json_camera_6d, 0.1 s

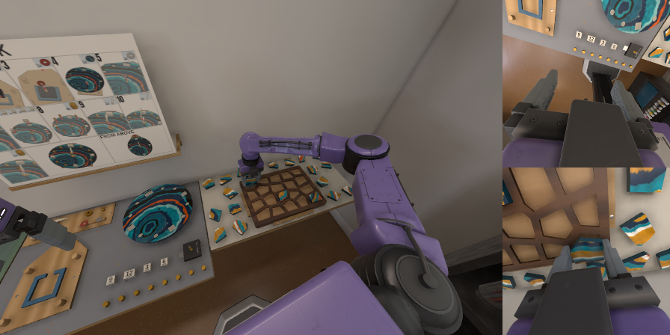R -2 58 740, 0 69 73, -94 24 -23, 53. L -388 153 295, 0 69 72, 90 -31 30, 94. Base. Camera 631, 0 -69 -72
{"right": {"position": [-0.002, 0.058, 0.740], "rotation": [0.332, 0.687, -0.647, -0.943, 0.239, -0.231], "gripper": 0.053}, "left": {"position": [-0.388, 0.153, 0.295], "rotation": [-0.431, -0.654, 0.622, 0.903, -0.312, 0.297], "gripper": 0.094}, "base": [0.000, 0.000, 0.000]}

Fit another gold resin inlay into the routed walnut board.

{"right": {"position": [-0.002, 0.061, 0.743], "rotation": [0.330, 0.687, -0.648, -0.944, 0.237, -0.229], "gripper": 0.044}, "left": {"position": [-0.388, 0.153, 0.295], "rotation": [-0.431, -0.655, 0.621, 0.903, -0.312, 0.297], "gripper": 0.094}, "base": [0.000, 0.000, 0.001]}
